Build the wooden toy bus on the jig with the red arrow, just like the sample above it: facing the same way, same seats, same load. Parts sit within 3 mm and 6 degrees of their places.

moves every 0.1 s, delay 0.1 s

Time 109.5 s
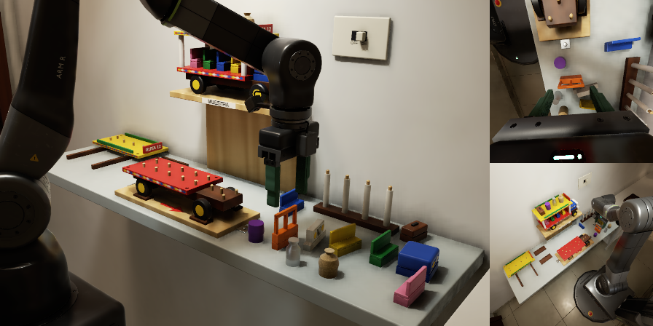C518 R518585452500600500566500575071e443474440

hold
hold
hold
R499501500
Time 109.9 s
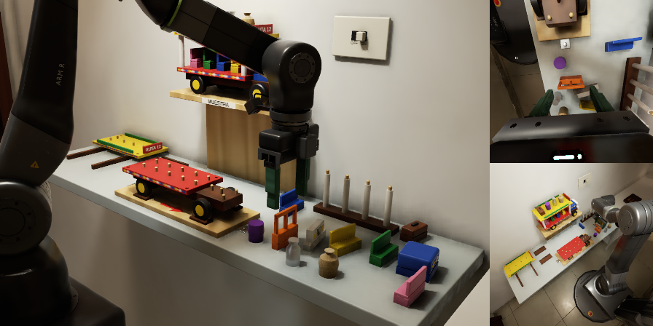C518 R518585452500600500566500575071e442475440

R498508500
R497516501
R497521501
R498523500
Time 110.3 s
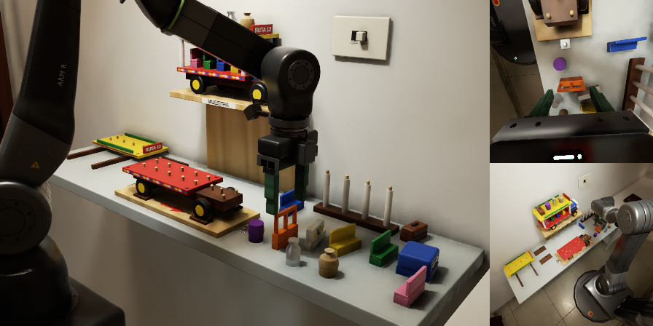C518 R518589452500600500566500575071e444476440

R499524500
R499524500
R499522500
R499518500
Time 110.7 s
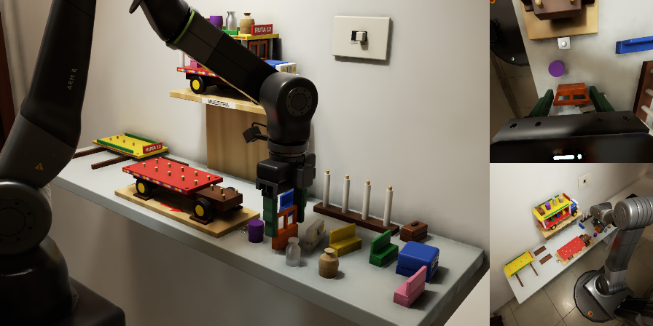C518 R517600452500600500566500575071e450478443

R499510500
hold
hold
R499499500500500500460
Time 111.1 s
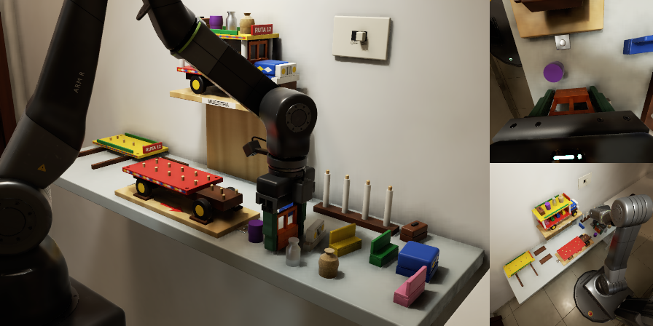C518 R518605452500600500566500575071e453480444

R499499500500500500460
R499499500500500500460
R499499500500500500460
R499499500500500500490
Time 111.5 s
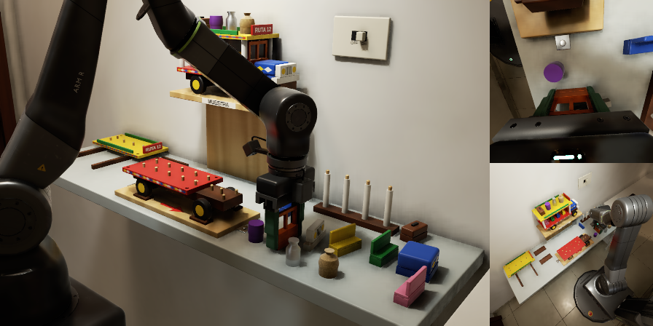C518 R517605452500600500566500575060e453480444

R499500500500500500490
R499500500500500500490
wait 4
R499491500
R499481500
R499473500
R497469501
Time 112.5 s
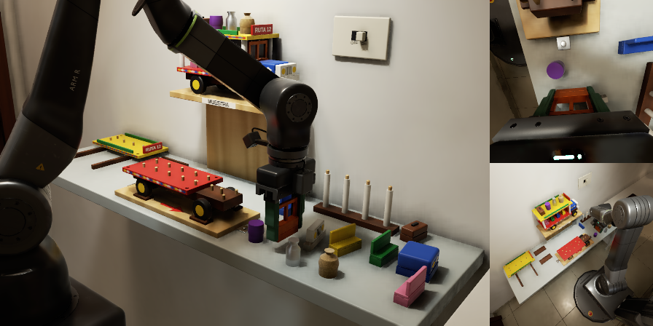C518 R517598452500600500566500575060e449478443

R491467507
R483467514
R473469522
R465472528
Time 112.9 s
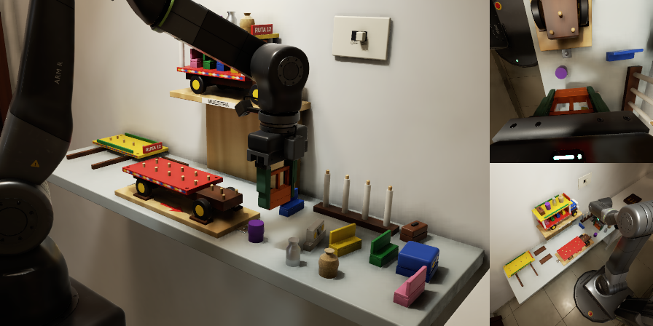C518 R510584458500600500566500575060e436473440

R461477532
R459481535
R457485536
R457487535
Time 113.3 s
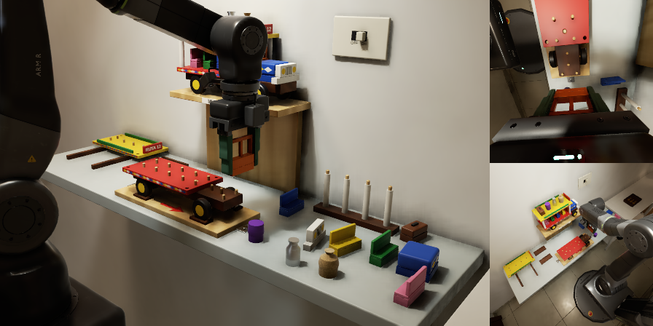C518 R493575473500600499566500575060e421470436

R462492532501499501500
R468496527
R479502518
R489507509
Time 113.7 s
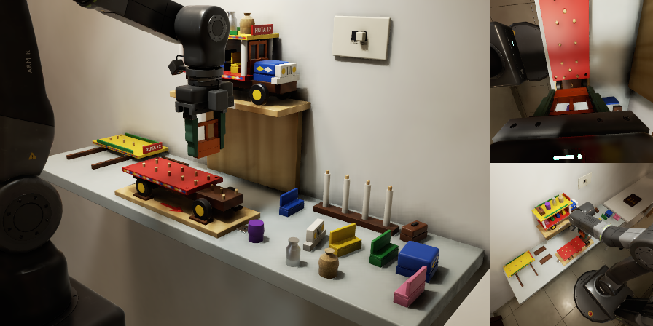C518 R479573484500600500565500576060e415470434

R496506503
hold
R500500500
hold
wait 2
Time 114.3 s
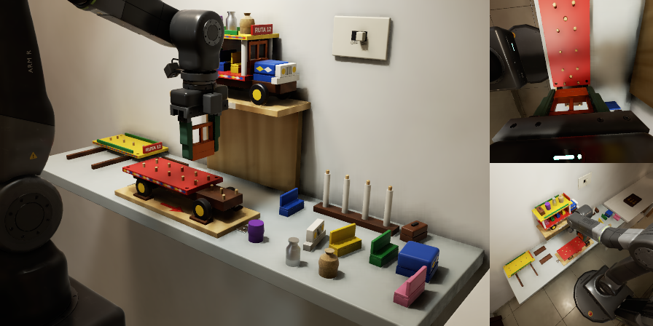C518 R478574485500600500565500576060e416470435

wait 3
R500511499
R501521499
R500523499
R500520499
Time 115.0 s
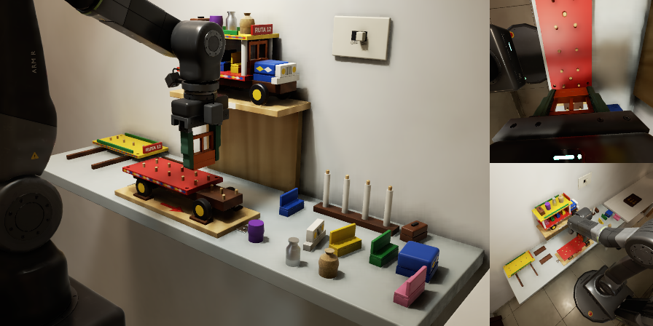C518 R478582485499600500565500576060e418470438

R499513500
R500507500
R500504500
R500503500
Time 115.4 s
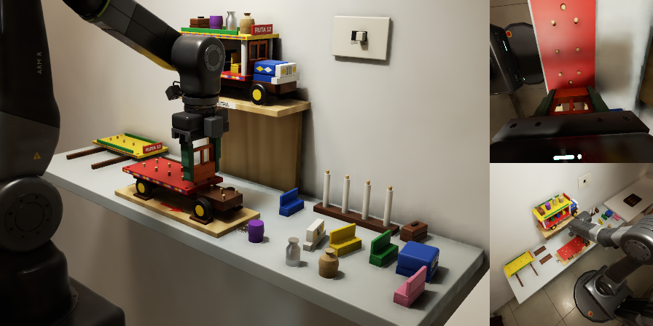C518 R478586485499600500565500576060e420471440

hold
R499500499
hold
hold
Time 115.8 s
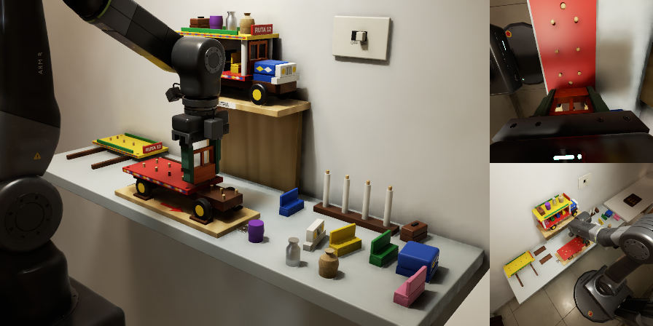C518 R478586485500600500565500576060e420471440

R500502500
R500505500500500500514
R500504500500500500509
hold
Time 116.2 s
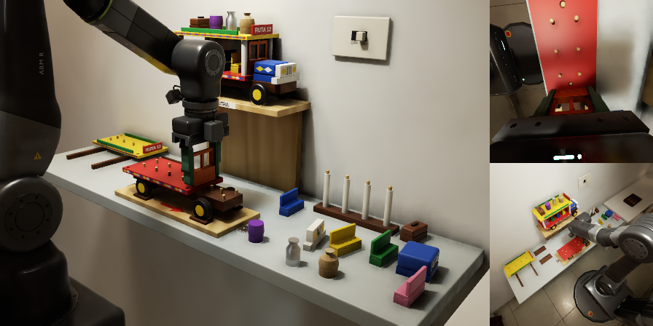C518 R478588485499600500565500576060e421471441

hold
hold
hold
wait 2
R499490499
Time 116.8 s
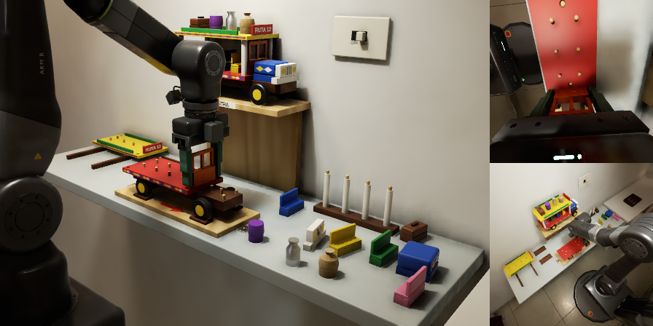C518 R478588485499600500565500576069e421471441

R499480499
R499470499
R500464500500501500500
R503464499501504499500
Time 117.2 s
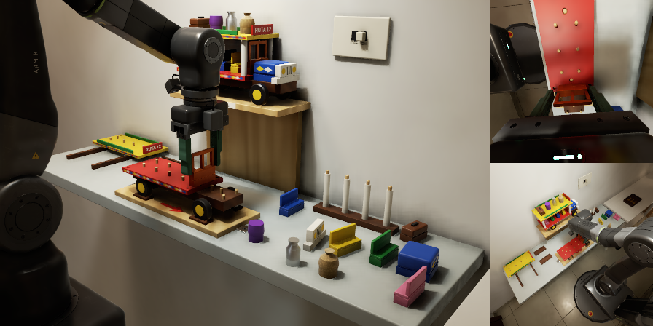C518 R478578485500600500566500576069e416470435

R507469498502508498460
R515481497505517497460
R522492495508527496460
R527501494510533496500
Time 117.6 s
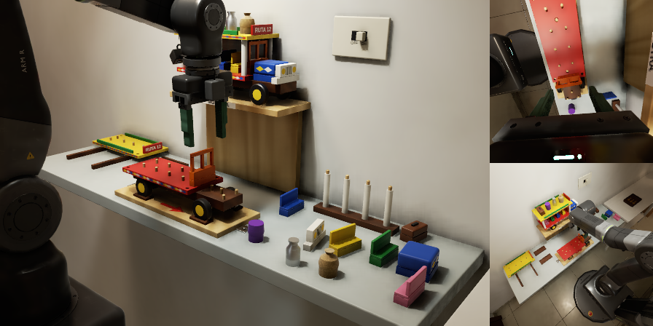C518 R483567484504600506579493561069e413469431

R529507493512535496460
R531511495513535497479
R532513497514535498500
R532517499515534500500
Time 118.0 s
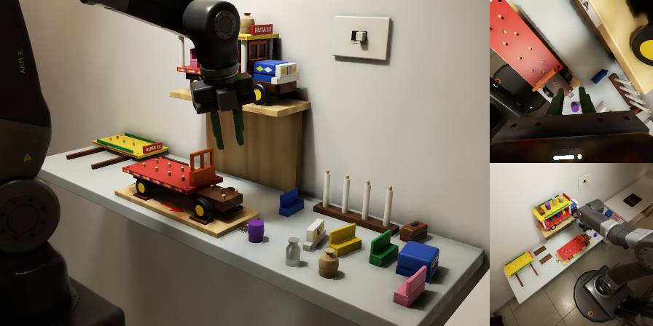C518 R496570482515597520598483510029e416470432

R532519501516532501500
R534521505516530501500
R534524509515527502500
R531525511513523503500
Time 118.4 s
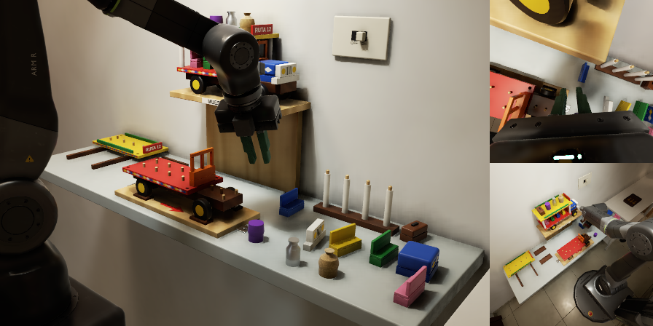C518 R509578482524592531593488464018e424471437

R526525511511519502500
R517521509508512501500
R508516505504506500500
R502508501502502500500
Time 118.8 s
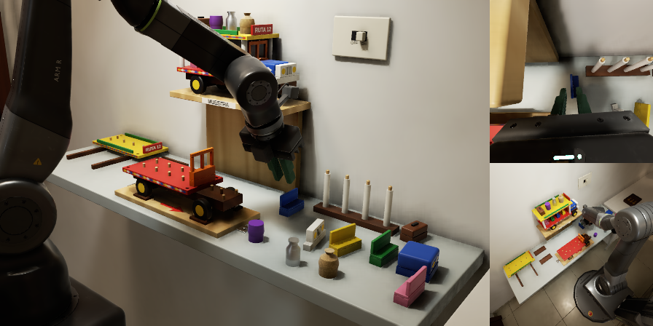C518 R521589487531587538578500438018e438475444

hold
R499499500500500500500
hold
hold
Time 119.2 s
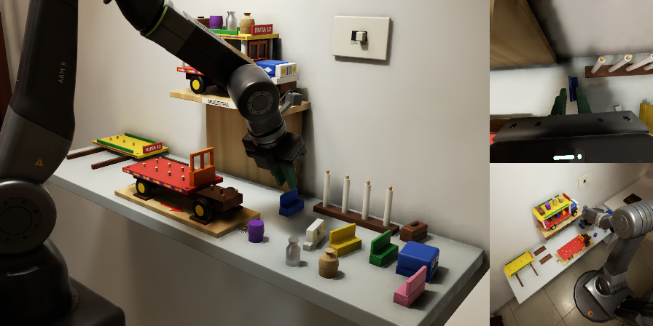C518 R521591487531587539577501437018e439475444

hold
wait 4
R498508500500500499500
R497516500
R498519501
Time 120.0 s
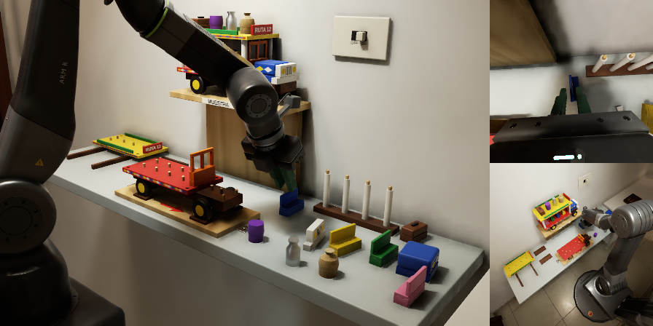C518 R521594487532586539578500437018e441476446

R499518500
R499511499
hold
hold
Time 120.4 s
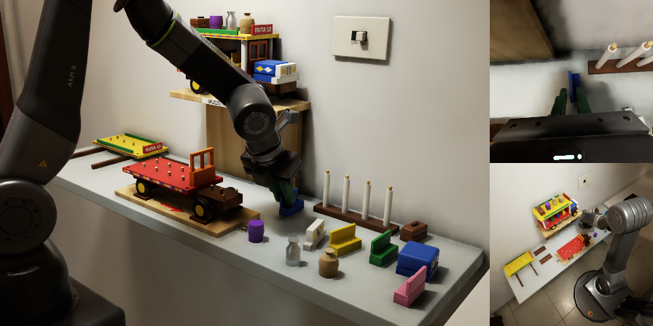C518 R521600487532586539577500437018e444477448

R500499500500500500482
hold
R499499500
hold
R499499500
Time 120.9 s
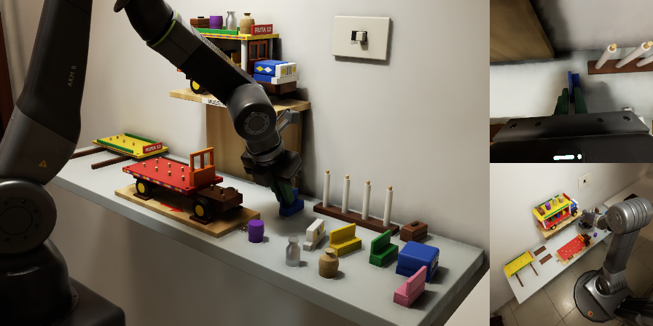C518 R521599488532587539577500437006e444477448

hold
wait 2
R499490499
R497480497
R491469491
